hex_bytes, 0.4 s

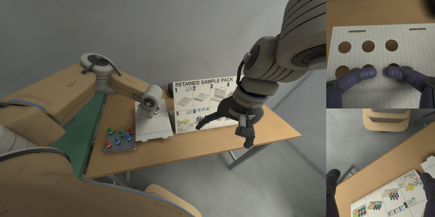R 187 308 185, 0 100 0, -90 0 44, 126, tips 0 -74 146, 0 74 147. L -92 497 482, -10 72 69, 99 -1 16, 11, tips 0 15 131, 0 -13 131. Base. Camera 570, 0 71 70, 100 0 0

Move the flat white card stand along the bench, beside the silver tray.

8027F780080080080000080080080080080080052A842651800800800FFF8007A77C080087479C800800800
